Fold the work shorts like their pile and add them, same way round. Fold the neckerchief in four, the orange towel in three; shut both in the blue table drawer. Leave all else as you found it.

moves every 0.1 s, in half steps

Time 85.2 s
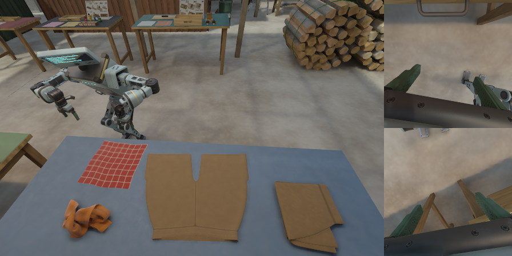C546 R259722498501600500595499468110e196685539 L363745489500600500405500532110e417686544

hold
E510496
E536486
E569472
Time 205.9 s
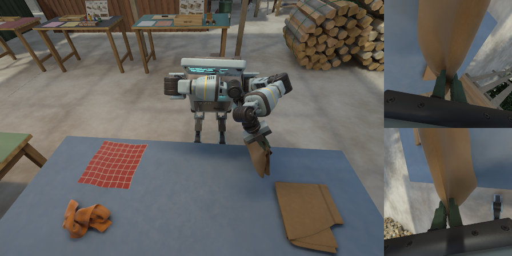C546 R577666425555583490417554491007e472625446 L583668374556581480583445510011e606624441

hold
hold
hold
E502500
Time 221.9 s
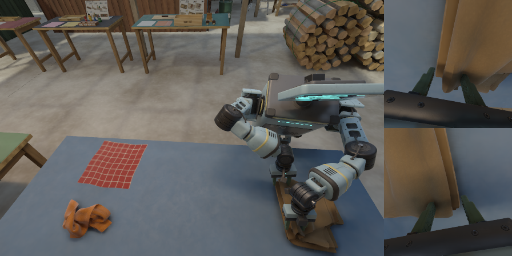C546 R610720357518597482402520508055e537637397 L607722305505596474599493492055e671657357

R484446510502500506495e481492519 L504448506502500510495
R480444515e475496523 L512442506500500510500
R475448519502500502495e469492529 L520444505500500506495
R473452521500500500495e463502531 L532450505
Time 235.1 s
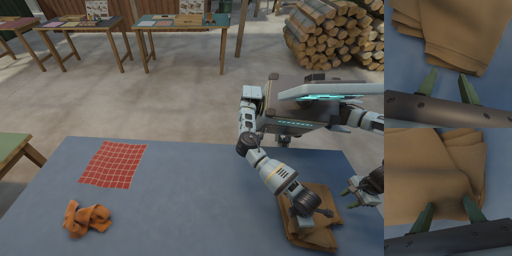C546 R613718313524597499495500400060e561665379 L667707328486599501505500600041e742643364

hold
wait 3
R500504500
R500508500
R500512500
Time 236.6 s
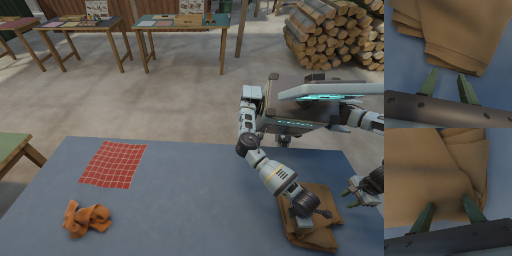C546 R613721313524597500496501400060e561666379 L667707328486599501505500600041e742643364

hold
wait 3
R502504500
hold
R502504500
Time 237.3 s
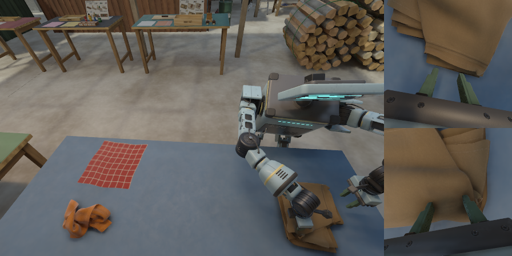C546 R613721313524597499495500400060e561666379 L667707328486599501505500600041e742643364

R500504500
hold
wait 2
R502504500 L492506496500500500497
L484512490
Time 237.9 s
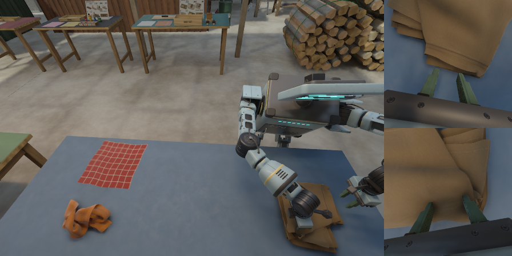C546 R613721313524597499495500400060e561666379 L666708328486599501505500600038e741643363

R502506500 L474520485500500500497
L469526483500500500495
R502506500 L470534485500500500496
L474538487
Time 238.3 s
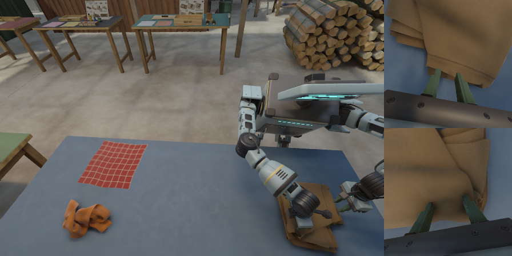C546 R613721313524597499495500400060e561666379 L660713325486599501505500600031e735646360

R502506500 L480542491
L484544494e480512489
L490536496
R502506500 L494526500
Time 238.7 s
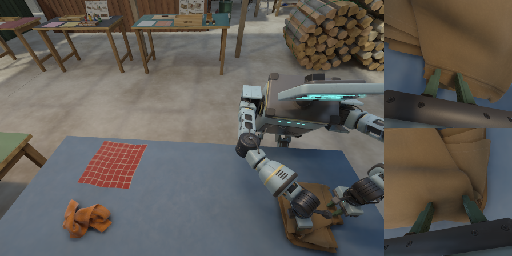C546 R613721313524597499495500400060e561666379 L656723324486599501504500600031e730649357

L498514500
hold
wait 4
L502500498
hold
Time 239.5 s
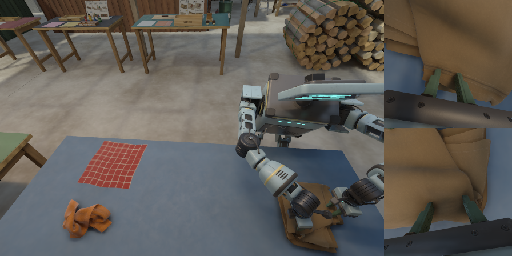C546 R613721313524597499495501400060e561666379 L656724324486599501504500600031e730650357

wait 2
L500502500
L498504500
L498506500
L500506498
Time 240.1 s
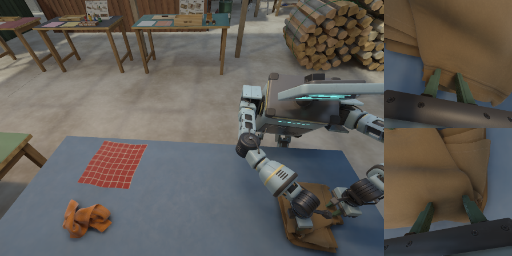C546 R613721313524597499495501400060e561666379 L656724324486599501504500600031e730650356

L500506498
L500506500
hold
L500506500
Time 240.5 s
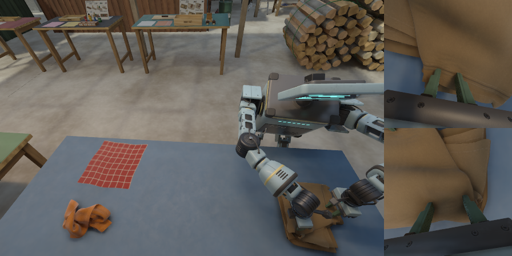C546 R613721313524597499495500400060e561666379 L656725324486599501504500600031e730651356

hold
hold
hold
L502502500
L506504500
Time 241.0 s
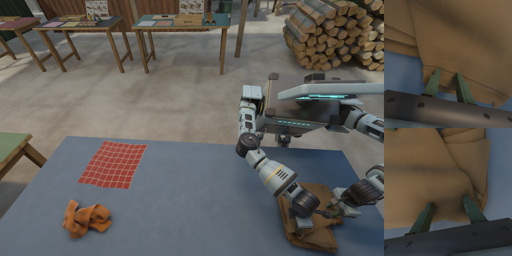C546 R613721313524597499495500400060e561666379 L657725324486599501504500600031e730651356

L512504500
L516504500
L518504501
L520504501
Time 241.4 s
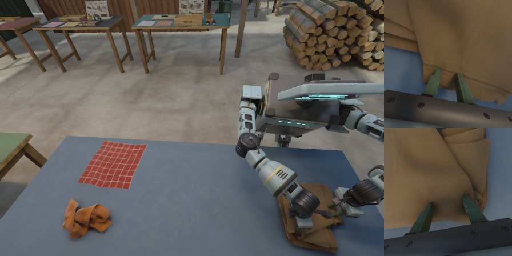C546 R613721313524597499495500400060e561666379 L659726324486599500504500600031e733651357

L520506501
L518506501
L518504499
L516504500
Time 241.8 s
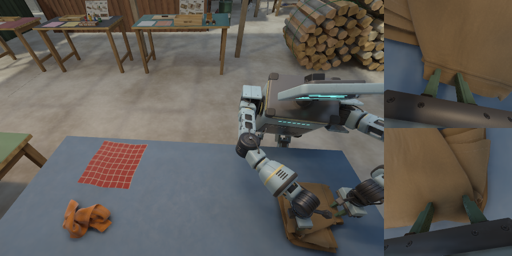C546 R613721313524597499495500400060e561666379 L663726324486599500504500600031e736652358

R502508500 L512504500
L506504500
R500506500
hold
R502506500
R502500500 L502496498500500500509
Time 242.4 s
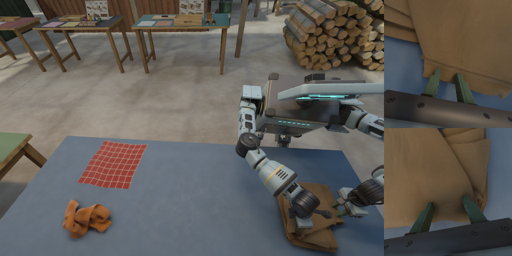C546 R613721313524597499495500400060e561666379 L664726324486599500504500600031e737652359

R500488502 L502484498
R498470506 L504468496500504500516
R492452512498500502500 L504458492500512500500
R485444518498500504500 L502456486502520500507
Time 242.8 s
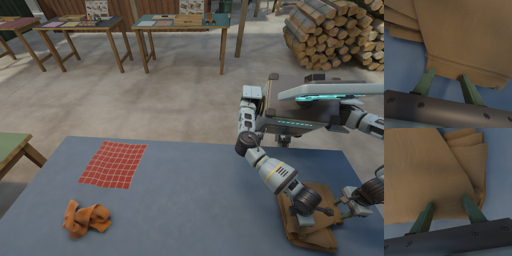C546 R612715314523597499496500400060e559663380 L665720323486599501508500600054e738650360

R479446527500500504500 L501464482502524500500
R473454533500500504500 L501472482502526502505
R469462537500500506500 L503480480502526502500e492494498
R465466541502500506500 L503482478502526502505
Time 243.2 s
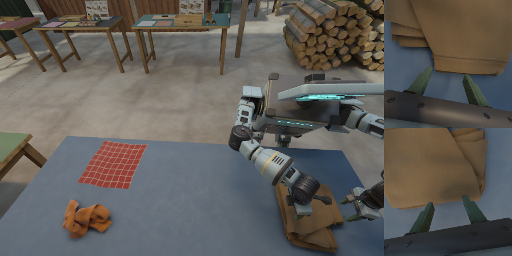C546 R607705321520598498496499400060e551656384 L665714319485599505527499596065e736649359

R463472545502500504500 L501484476500524500500
R463478547500500504500 L499488476500520500504
R461484547500500504500 L501492476500520500500
R459486547502500504500 L503494474500518502504
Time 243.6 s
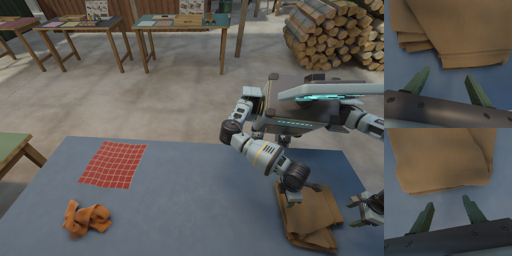C546 R599700331517599498495499400060e540652390 L666711314485599507543500590074e733650358

R459490549502500504500 L501494474502518502500
R465494543e459488531 L499498478502516500500
R473498533 L502500484500512500500
R483500521502500502500 L502498490
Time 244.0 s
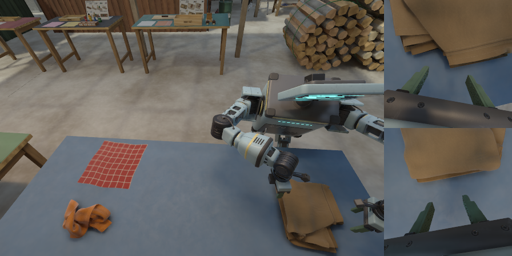C546 R591698340515599499495499400060e530650396 L666710309485598510553500585078e730651356

L502500494500502500500
R500500502 L500500498500500500503
hold
hold
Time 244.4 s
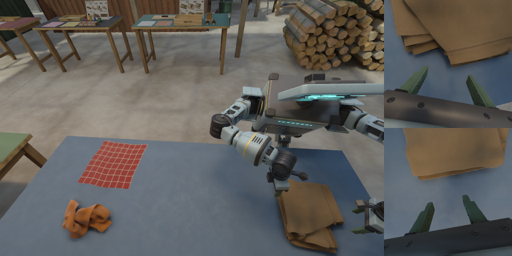C546 R590698342514599500495500400060e530650397 L666710308485598510554500584081e729651356

hold
hold
R486500488500502500496 L502494498500494500495
R467502477500506500500 L506486494498486498500
R449504466500512500495 L510478492498478498495
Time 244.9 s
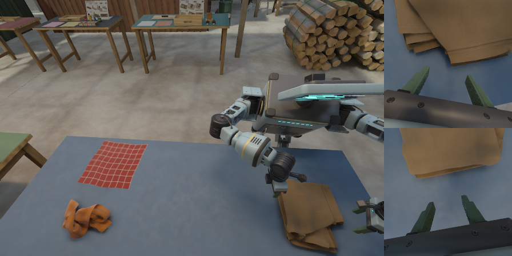C546 R588698340514599499494500400056e529651397 L667709308485598509551500586076e730650356

R437504458500514500500 L510472492498472498495e502478506
R431504454498514500495 L512468490498468498495
R433506454498514500500 L512468490498470496495
R445504462500512500495 L510476494498476498495
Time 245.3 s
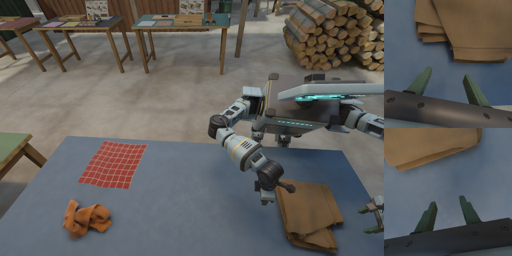C546 R573699330514599497483500401047e528653398 L669702305486599504529500596066e731646358

R461502473500508500500 L506484496498482498495
R480502487500504502495 L504492498500490500495
L502496498500498500495
R500500500500500500497 L500500500500500500495
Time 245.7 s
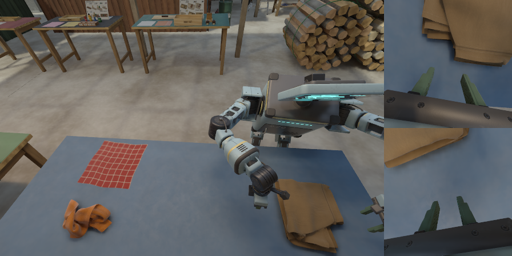C546 R567700326514599497479500402037e528654397 L670700305486599503521500598056e731645358

L500500500500500500495
L500500500500500500495
L500500500500502500495
L500500500500502500495
